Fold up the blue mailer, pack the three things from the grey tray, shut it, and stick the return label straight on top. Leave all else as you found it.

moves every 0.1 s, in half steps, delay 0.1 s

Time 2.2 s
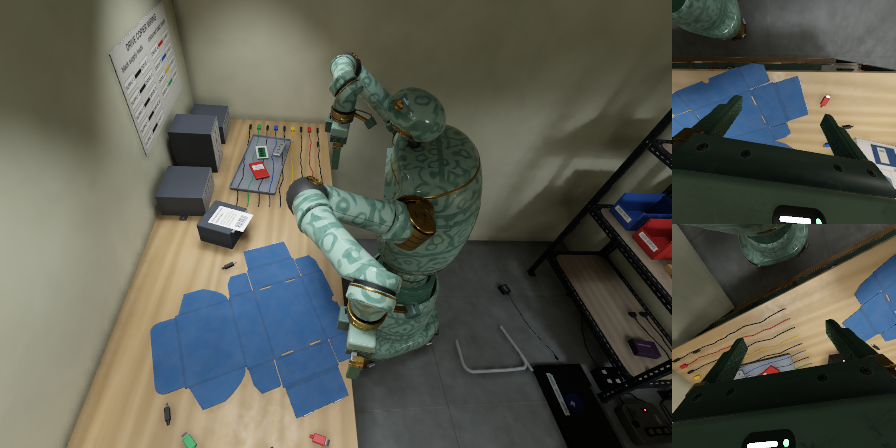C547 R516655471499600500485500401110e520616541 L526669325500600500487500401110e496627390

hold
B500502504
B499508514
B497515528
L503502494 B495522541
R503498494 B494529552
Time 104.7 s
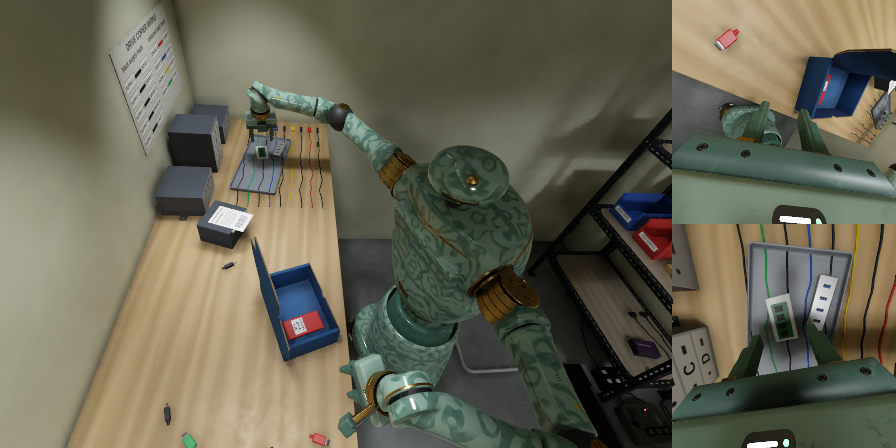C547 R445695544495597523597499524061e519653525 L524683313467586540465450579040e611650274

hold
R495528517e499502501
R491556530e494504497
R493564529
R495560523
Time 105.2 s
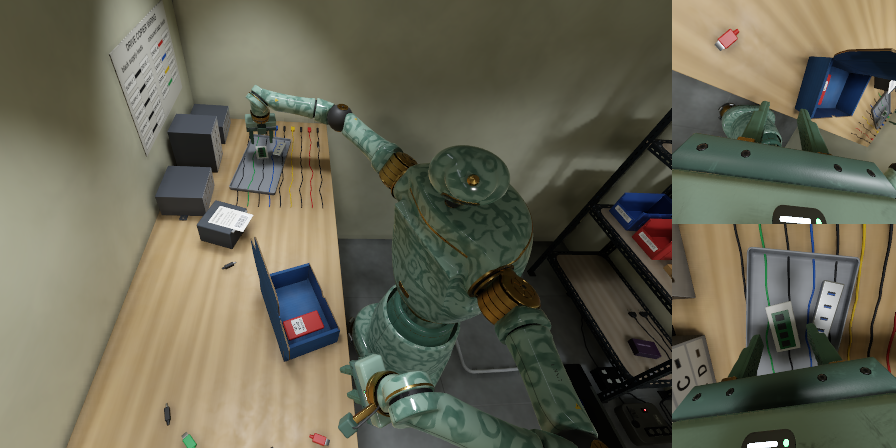C547 R443703548495597524597500524061e518654524 L524683313467586540465450579040e611650274

R499546516
R500530508
R500514506
hold
hold
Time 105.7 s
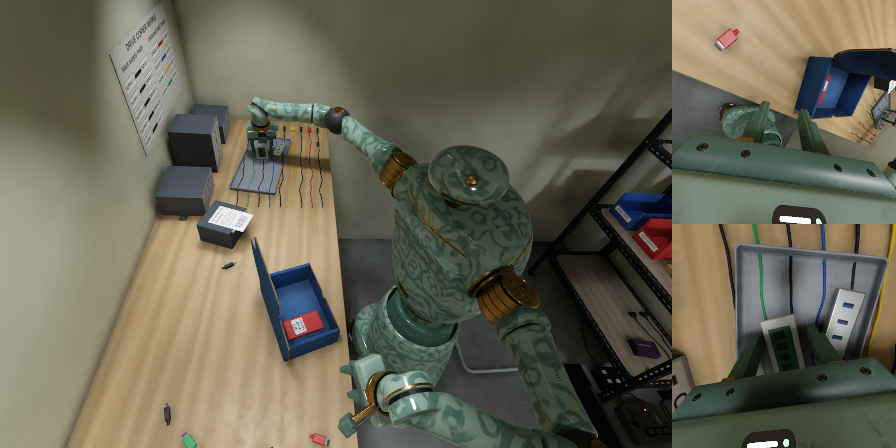C547 R443712551495597524597500524061e517656524 L524683313467586540465450579040e611650274

R500500500499500501476
hold
hold
hold
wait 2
R501470499500500500490
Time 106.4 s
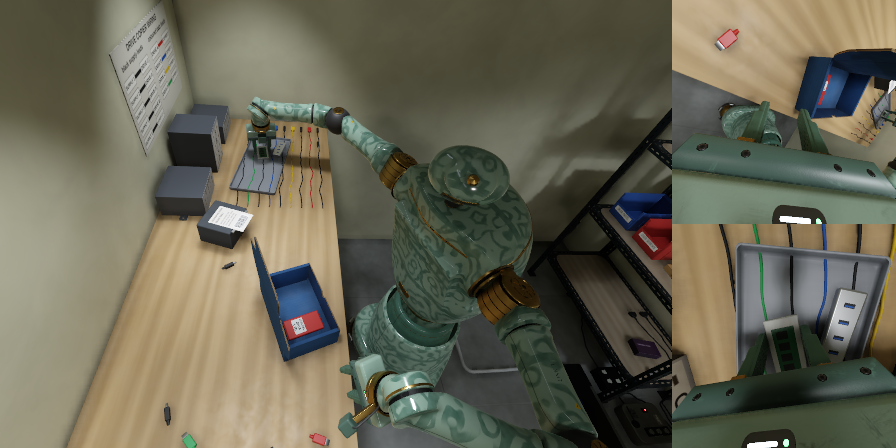C547 R443712551494597523597500524045e517656524 L524683313467586540465450579040e611650274

R503440494500498500500
R509426476500490500500
R514426455501480499500
R520432437500472497500
R523438421499468499500
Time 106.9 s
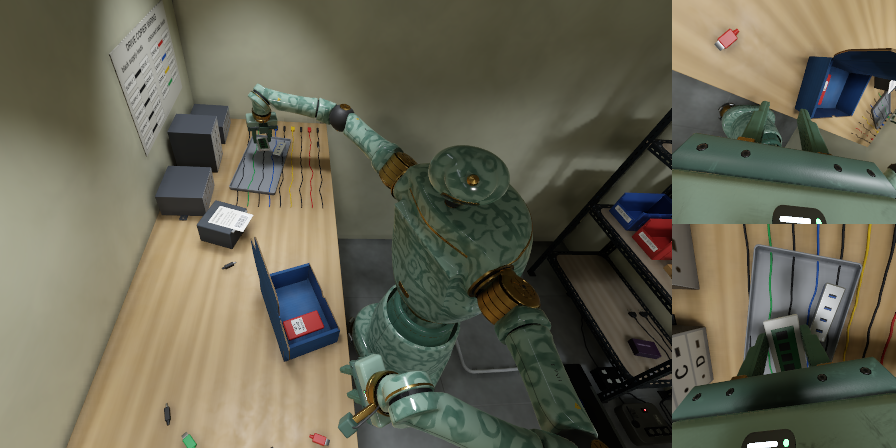C547 R445696544491597523594500534045e520654526 L524683313467586540465450579040e611650274

R527452411499468499500
R530466408500470497500
R531482401500472497500
R532494397499472499500
R533500395497470497500
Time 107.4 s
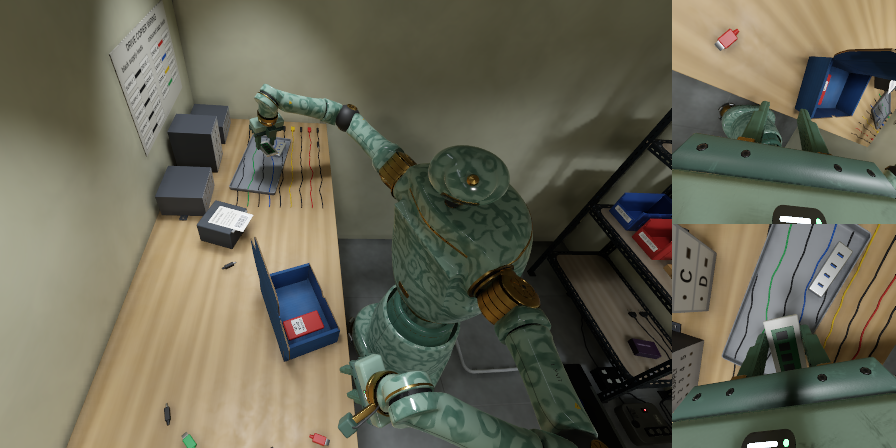C547 R452686519485597521581500559045e525655530 L524683313467586540465450579040e611650274

R533502395497470497500
R533502392499472499500
R533500392499472499500
R535500394497470497500e481476485 Le499500499
R535502394497470497500e478472480
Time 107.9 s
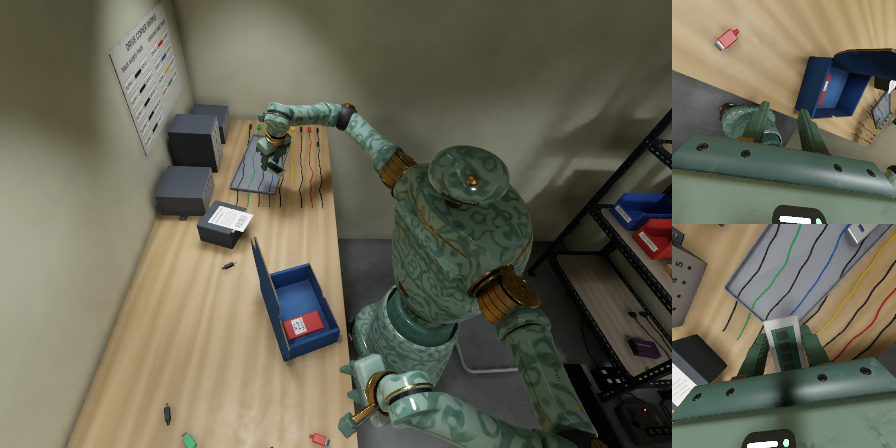C547 R460686490480597516562499579045e523654528 L524683313467586540465450579040e611650274

R535500394497472500500e472470474
R533502392499472499500
R532500394499472499500
R535502394499470499500
R535502394497470497500
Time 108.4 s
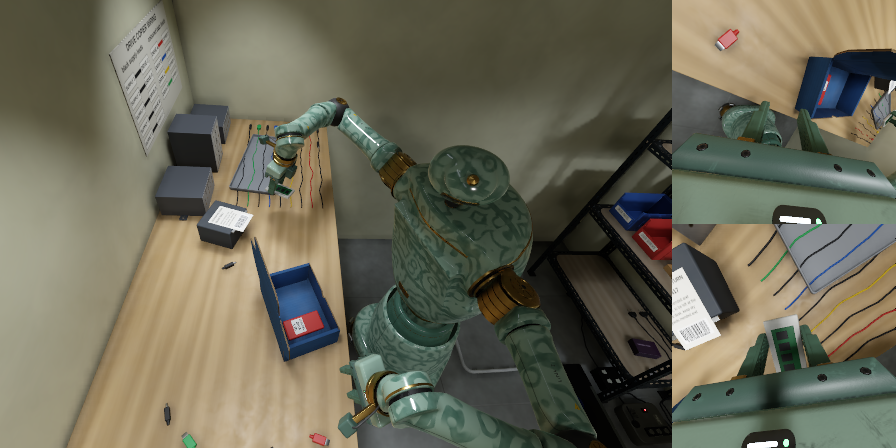C547 R468686461477597511539499592045e514646520 L524683313467586540465450579040e611650274

R533502392497470497500
R533502392497472500500e457470437
R535500394497472500500
R535500394499470499500
R535502394499470499500
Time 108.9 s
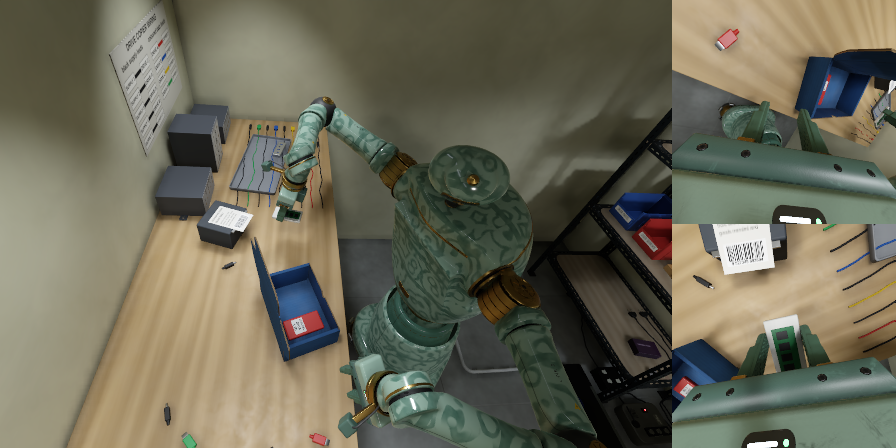C547 R477686432475597504513499599045e502638504 L524683313467586540465450579040e611650274

R533502395499472499500
R533502395497472497500
R533500392497470497500
R533500392497470500500
R535502394497470500500
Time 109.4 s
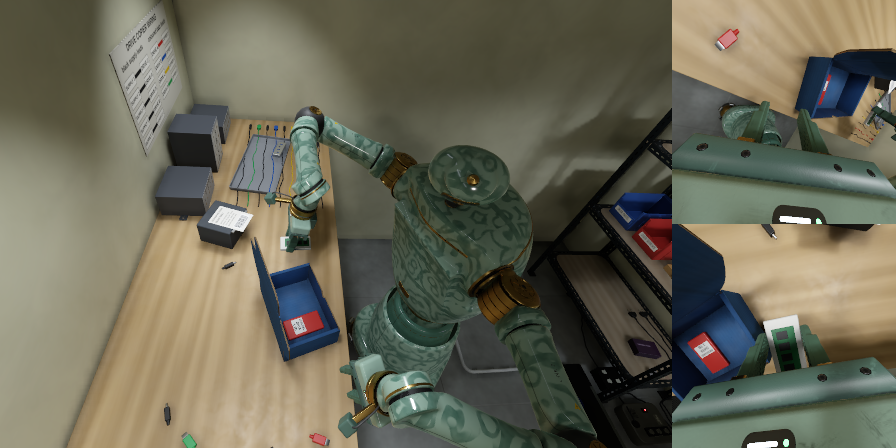C547 R485687404476597497486499599045e493634480 L524683313467586540465450579040e611650274

R535502394499472499500
R535502394499472499500
R532500399497472500500
R521500438497482500500
R509500478
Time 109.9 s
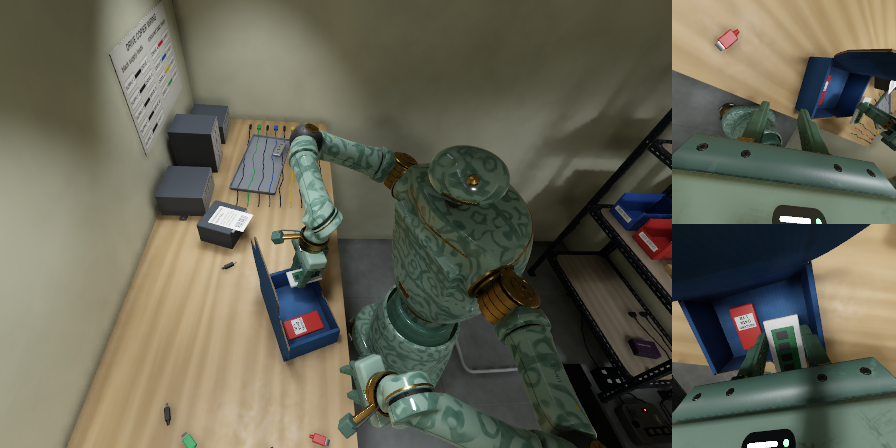C547 R493687376477597491461499592045e492633454 L524684312467586540465450579040e611650274

hold
hold
hold
hold
R487530496
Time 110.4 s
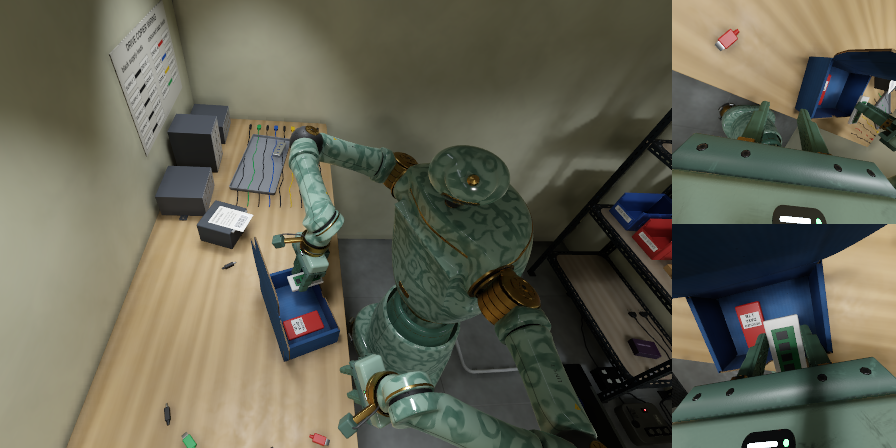C547 R493687375478597490460500592045e492633452 L524683313467586540465450579040e611650274

R476558491
R481572494
R496570499
R503568503
R503562503
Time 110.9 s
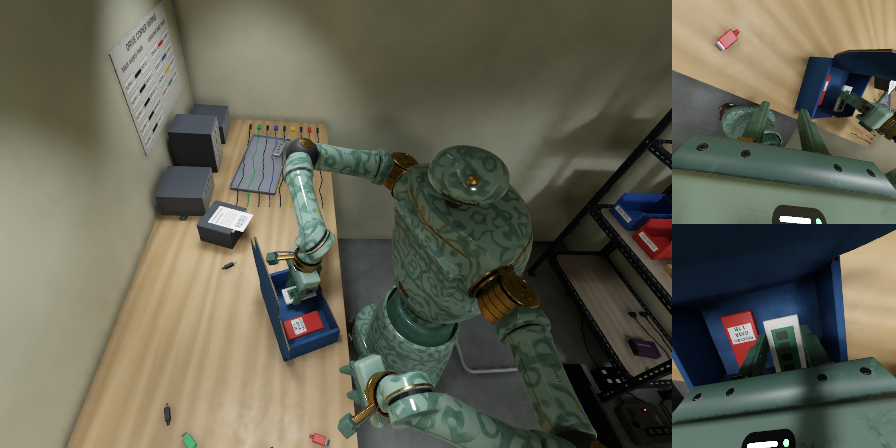C547 R490703374478597491461500592045e490642450 L524683313467586540465450579040e611650274

R501546501
R503528500
R501512501
R501504501500500500512
hold
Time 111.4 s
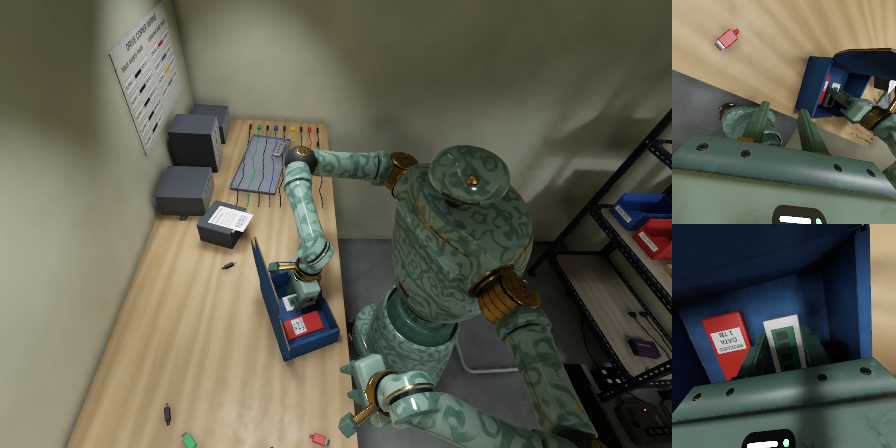C547 R490712374477597490461500592045e489648449 L525683313467586540465450579040e611650274

hold
hold
hold
hold
R501462501
R501426501
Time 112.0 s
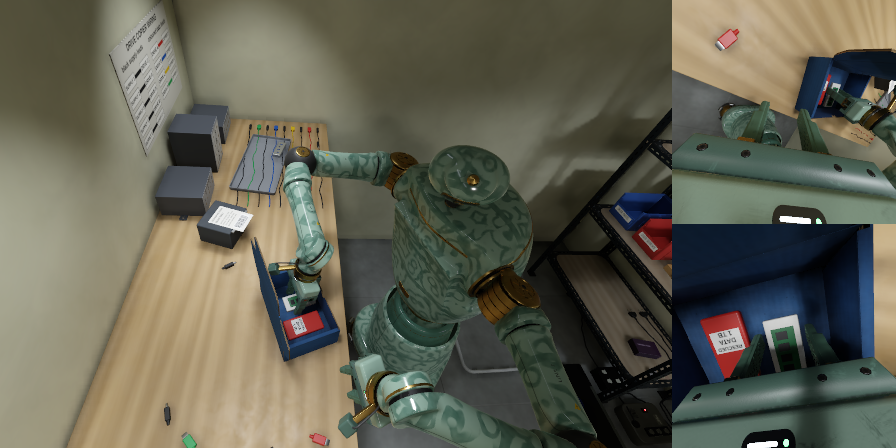C547 R490710374478597490461500592057e489647450 L524684313467586540465450579040e611650274

R503414506
R502418513
R497430536500504500500
R492444563500510500500
R486462593501514499500
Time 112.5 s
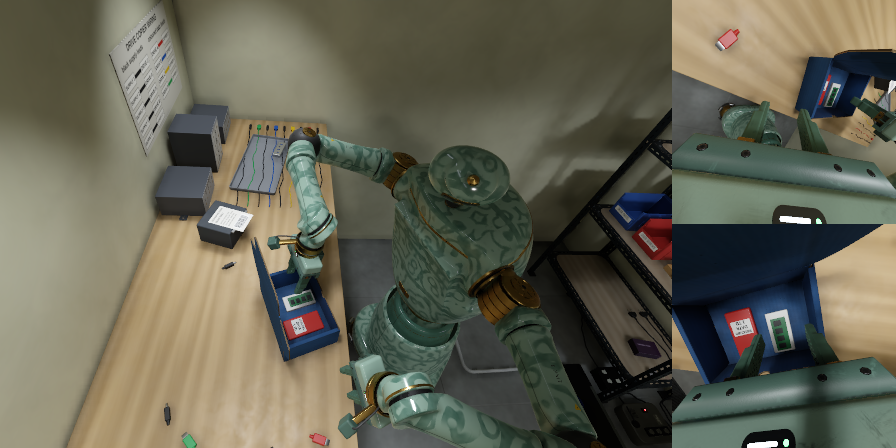C547 R490691380477597490463500593057e490637455 L524684312467586540465450579040e611650274

R483478611501514499506
R480490620500512500500e515494614 Le500498500
R480496623503512500507
R482498624503512500500
R480500623501512499505
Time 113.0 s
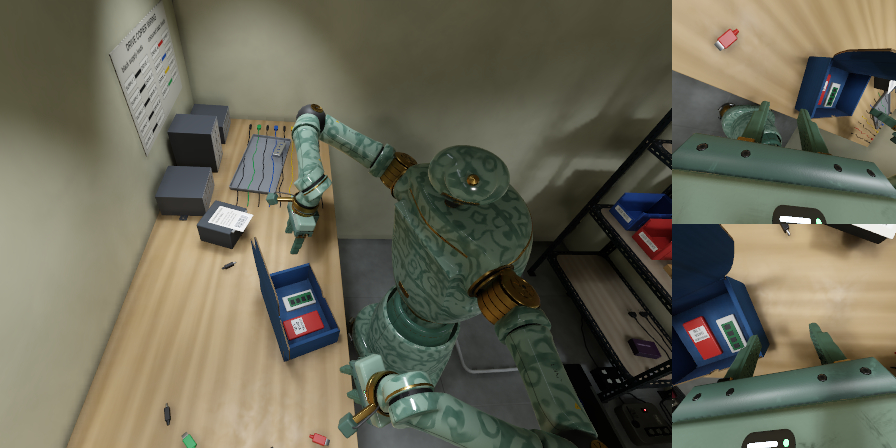C547 R485686411476597493474500597068e494634483 L524683313467586540465450579040e611650274

R482500621501512499500
R480500623503512500505
R480500623503510500500
R482500621503510500505
R480500623501512501500
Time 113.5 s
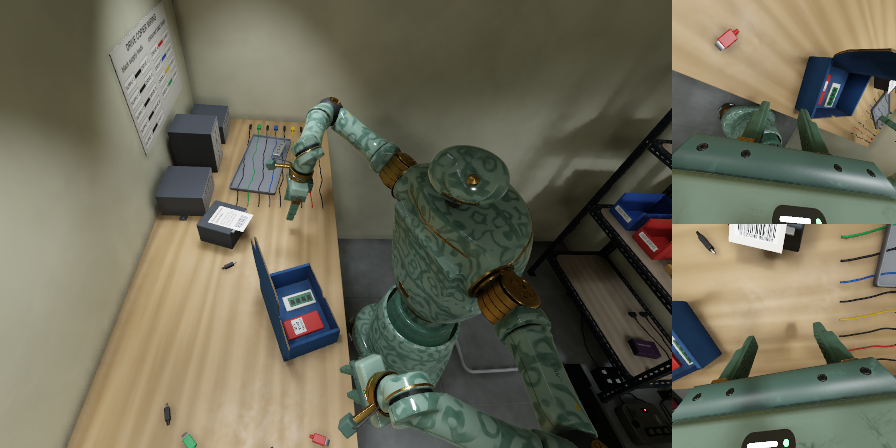C547 R480686444476597495483501599083e508642513 L524683313467586540465450579040e611650274

R480500623501512501505
R480500623503512500500
R480500623503512500505
R480500623503512500500
R480500623503512500505
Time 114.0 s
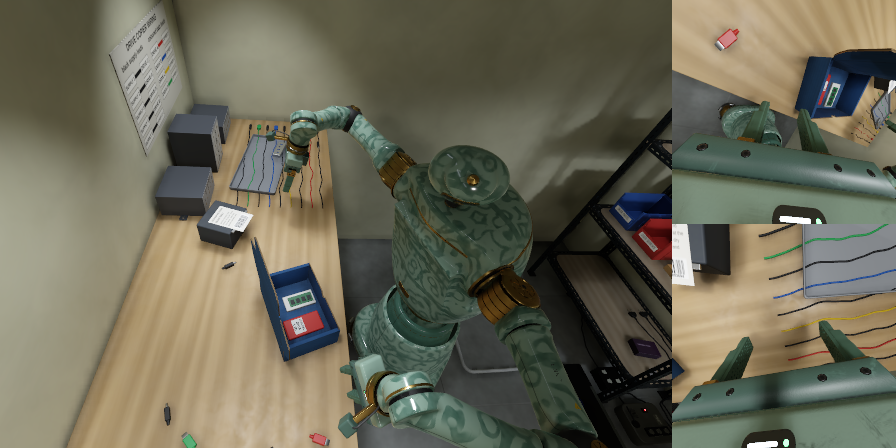C547 R475686477476597497494501600093e528657531 L524683313467586540465450579040e611650274

R479500624503512500500e546538518
R479500624503512500505e539534514
R480500623503512500500e535516513
R480500623503512500505e530500511
R479500624503510500500e526494510
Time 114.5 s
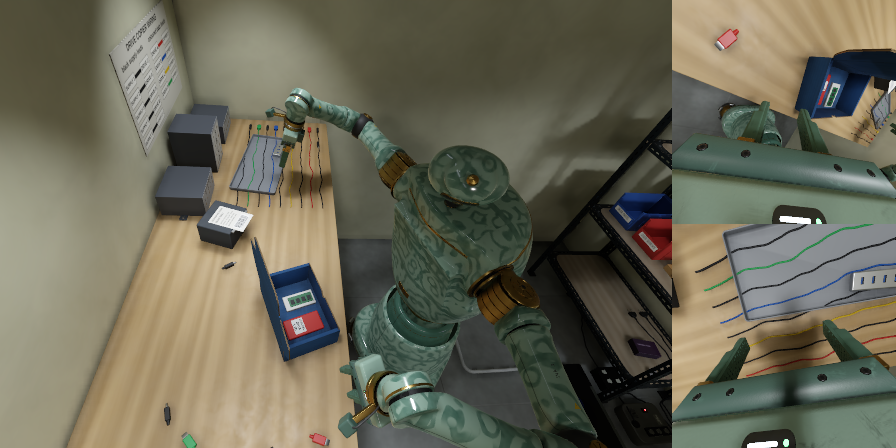C547 R470686510476597500504501600108e540666536 L524683313467586540465450579040e611650274

R479504624504510501500e517492508
R480512623504512501500
R481522618503512500500
R481536616503512500500
R484544607503510503500
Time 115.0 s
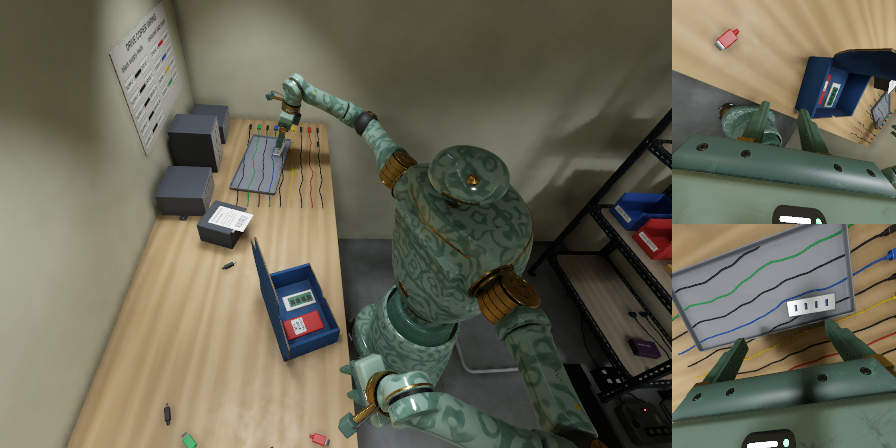C547 R465690542477597502514501599108e544664538 L524683313467586540465450579040e611650274

R490530567503506503500e496504496
R498510526e496504499
R500500506503502500500e499504499
hold
hold
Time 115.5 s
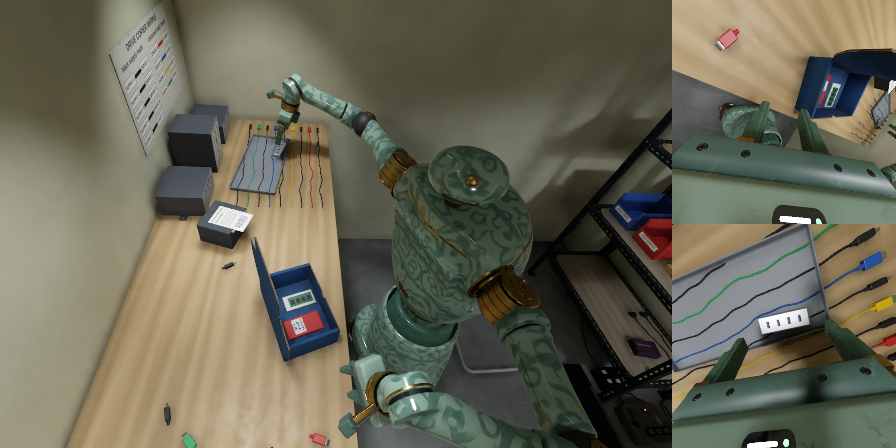C547 R463695554476597504518500598108e543665537 L524684313467586540465450579040e611650274

R493528502
R487558502
R485566502500502500500
R486558503
R492542503
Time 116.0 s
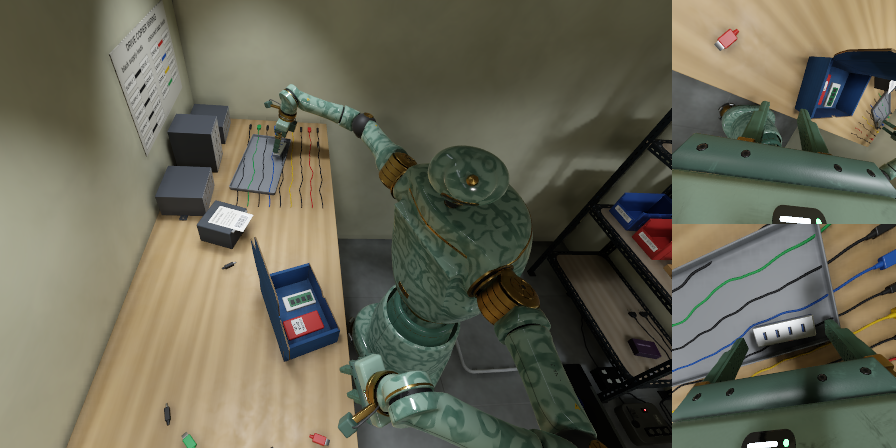C547 R460707554477597504519500598108e543666537 L524683313467586540465450579040e611650274

R496528502
R499514501
hold
R500500500
R500500500501500501478
hold
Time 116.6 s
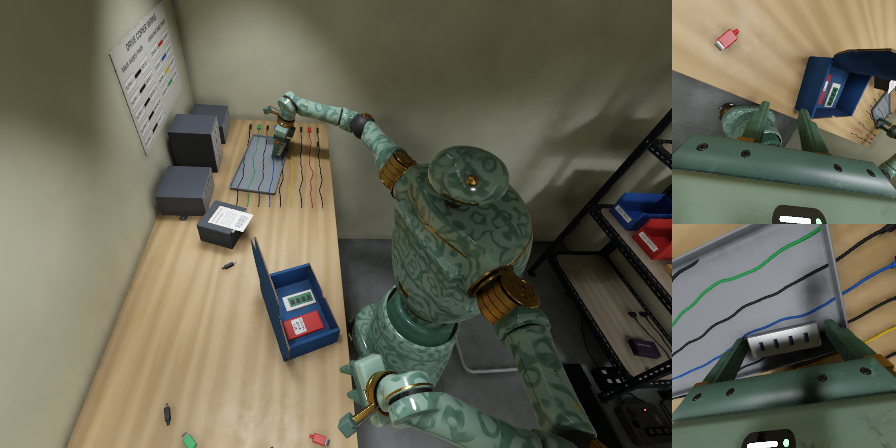C547 R459712555477597504519500598108e542666537 L524683313467586540465450579040e611650274

hold
hold
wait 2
R501470499e496500499
R503440494e493496499
R506428476500496500500
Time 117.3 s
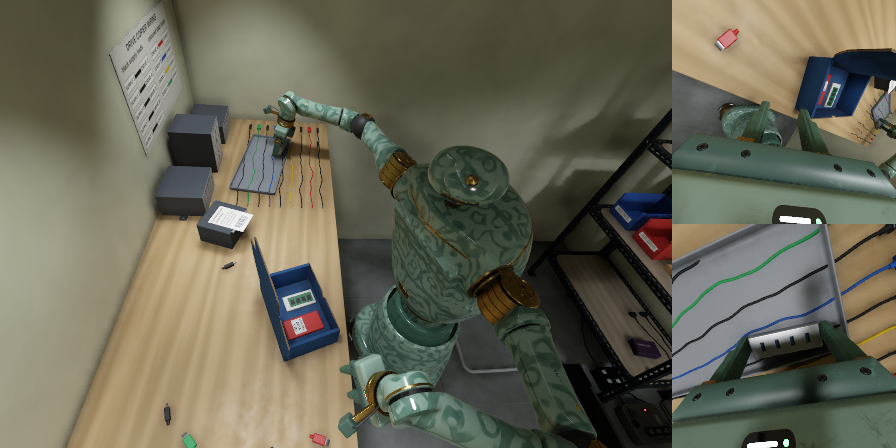C547 R459710555476597505519500598095e542667537 L524683313467586540465450579040e611650274

R511430453499492499500
R514432431499492499500
R517438418499490499500
R521450408499488499500
R521464403499488499500e497498500
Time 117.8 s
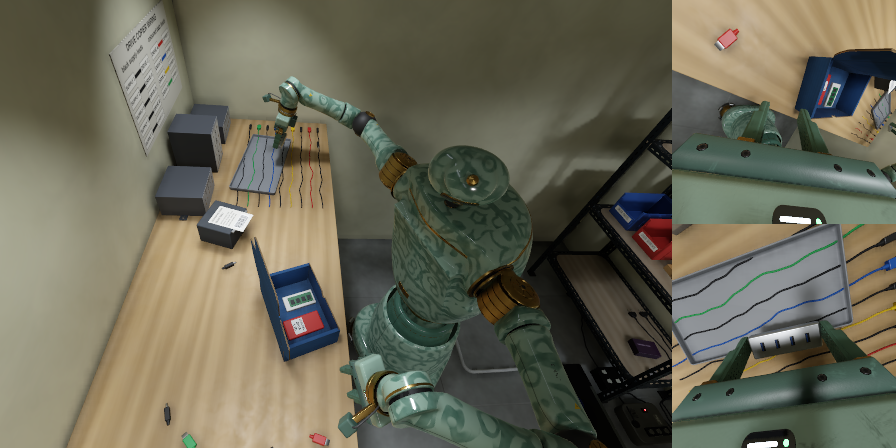C547 R462692541475597503513500599095e543664537 L524683313467586540465450579040e611650274

R522480398499490499500e494504497 Le501494501
R525490395499490499500e493504496
R526496391499490499500e490498496
R526500391499490499500e483496495
R526500391499490499500
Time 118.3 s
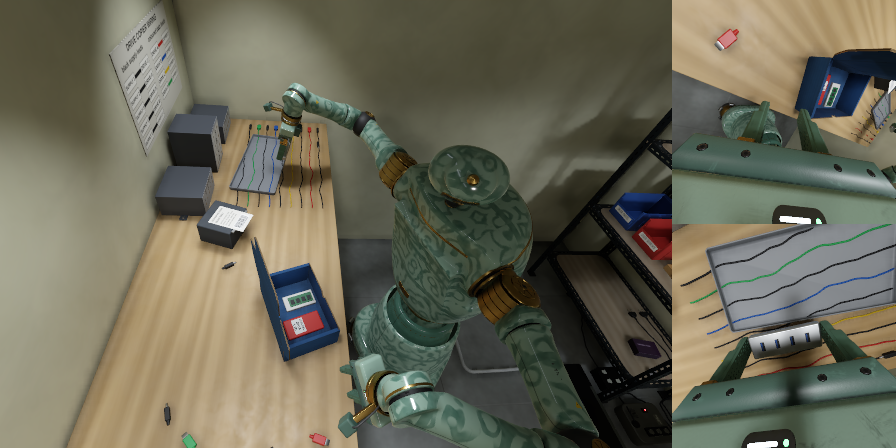C547 R468686513475597501504500600095e541664537 L524683313467586540465450579040e611649274

R526500391499490499500
R526500391499490499500
R526500391499490499500
R526500391499490499500
R526500391497490500500
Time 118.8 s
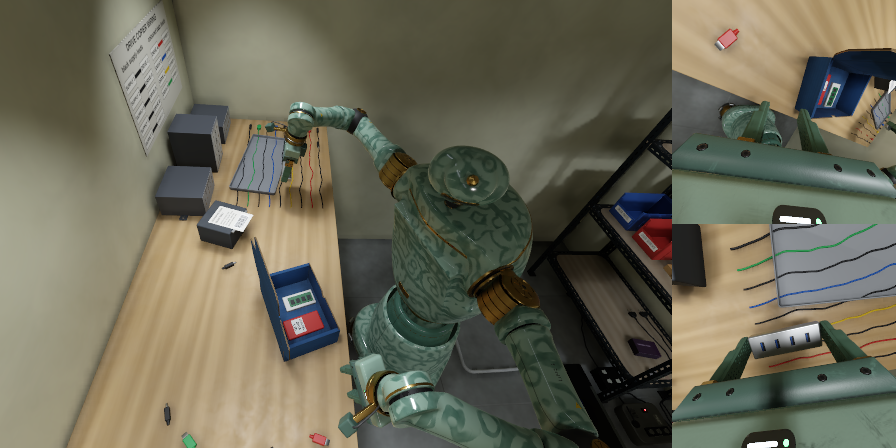C547 R474686484476597500495499600095e532660534 L524683313467586540465450579040e611649274

R526500391497490500500
R526500391499490499500e438456455 Le499500499
R526500391499490499500
R526498394497490500500
R528502393499490499500
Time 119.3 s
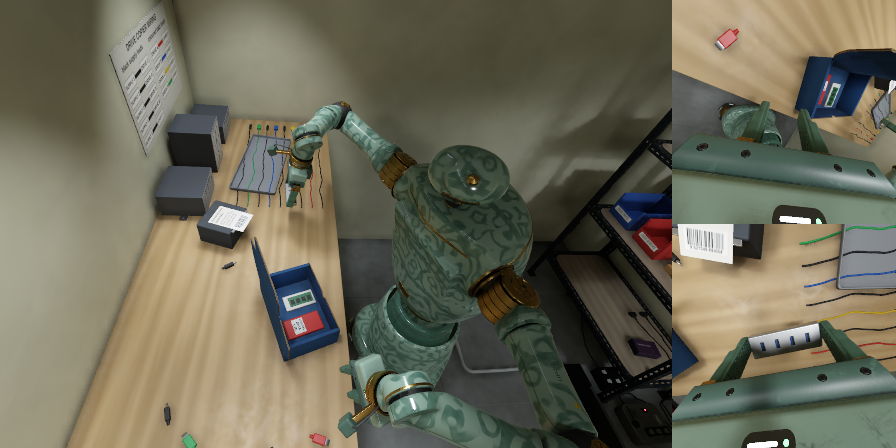C547 R480686454476597497487499599095e516649522 L524683313467586540465450579040e611649274

R526500391499490499500
R526500391499490499500
R526500391497490500500e446470405
R526500391499490501500
R526498394500490500500
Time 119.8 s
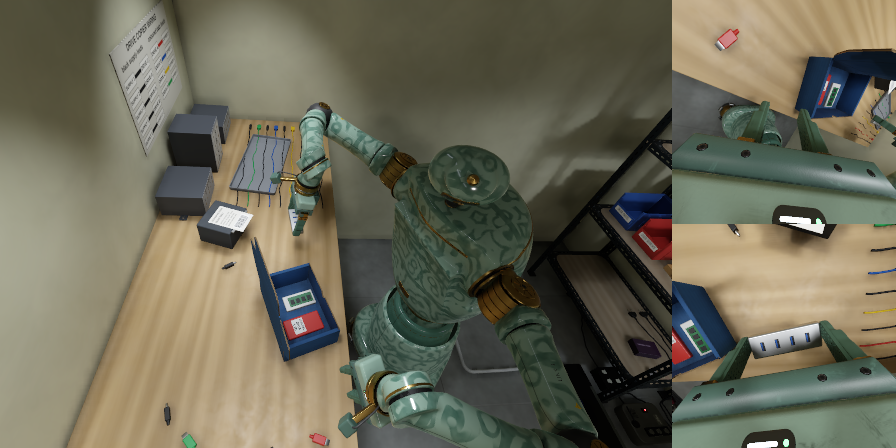C547 R486687425476597495478500598095e499641500 L524684313467586540465450579040e611649274

R528500393499490499500
R526500391497490500500
R526500391497490500500
R526500391497490500500
R526500394499490499500
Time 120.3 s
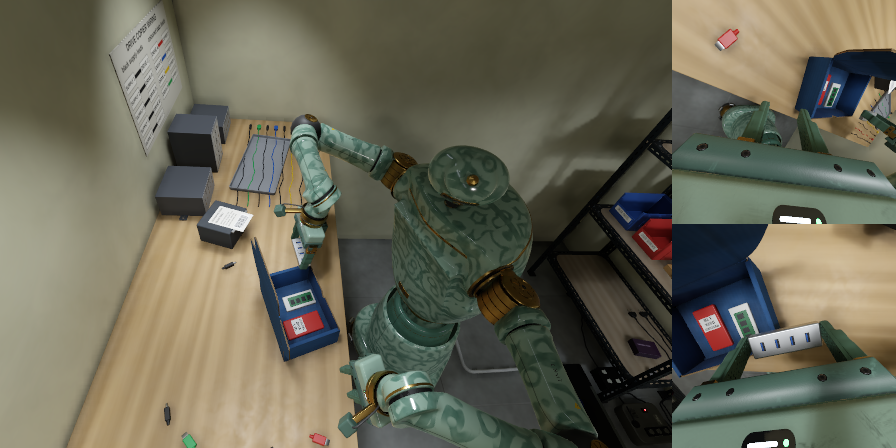C547 R492687396477597493469499595095e490637470 L524683313467586540465450579040e611649274

R526500394500490500500
R528500393499492501500
R525500398497492500500
R516500438497494500500
R508500480
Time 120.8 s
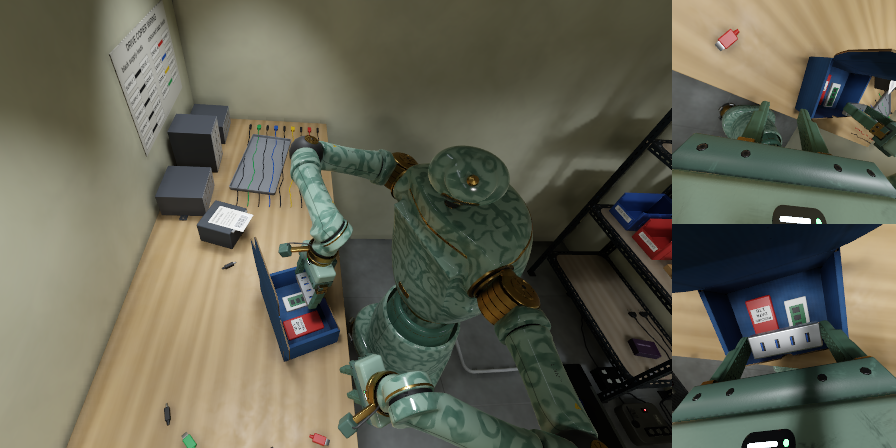C547 R498687367478597492462499592095e493636442 L524684312467586540465450579040e611650274

hold
hold
R488526492
R478552488
R483564492
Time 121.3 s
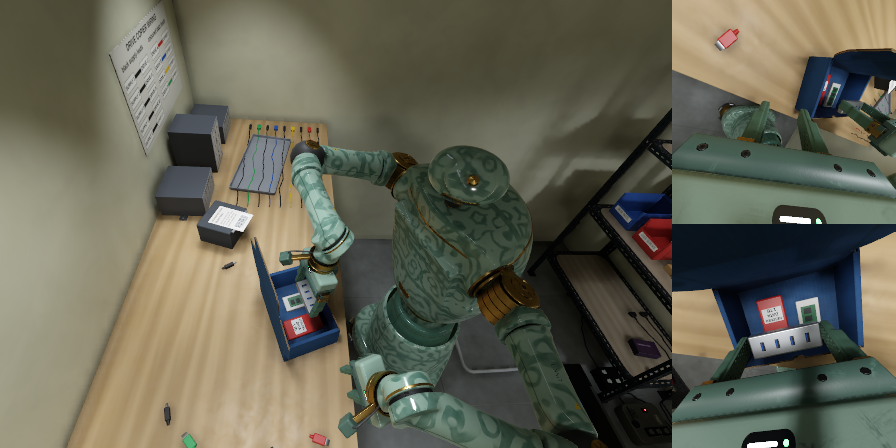C547 R497691363478597491461500592095e493640439 L525683313467586540465450579040e611650274

R496562499
R503558503
R503552503
R501540501
R501524501
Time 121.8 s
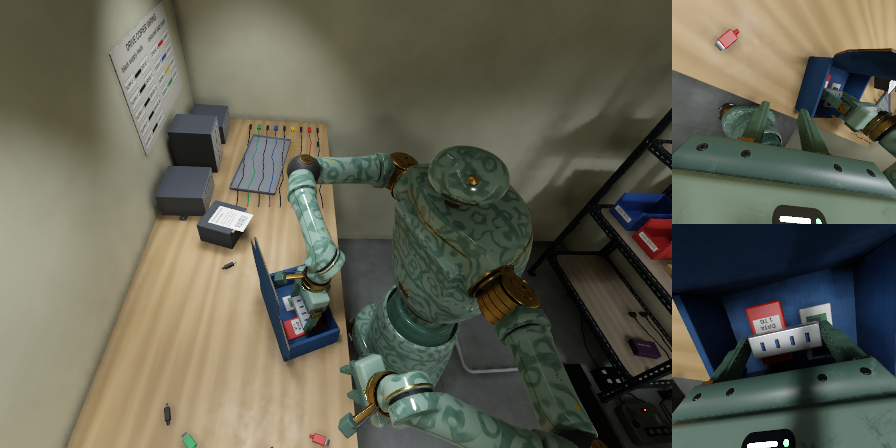C547 R495706363478597491461500592095e491648438 L524683313467586540465450579040e611650274

R501510501
R501502501500500500512
hold
hold
hold
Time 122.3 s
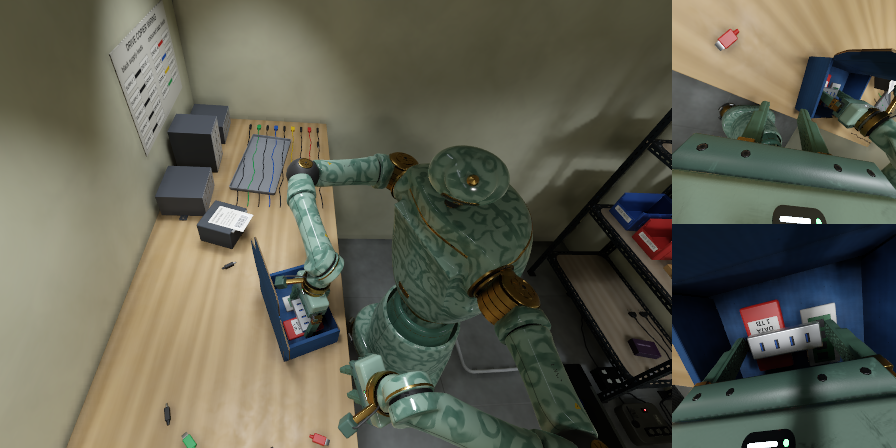C547 R495710363478597491461500592107e491650438 L524684313467586540465450579040e611650274

hold
hold
R501460501 L483498506493536523500
R503422503500500500497 L465498512487572547500
R501416511 L460498515486584557500
R494430527500500500468 L458500513486584557500
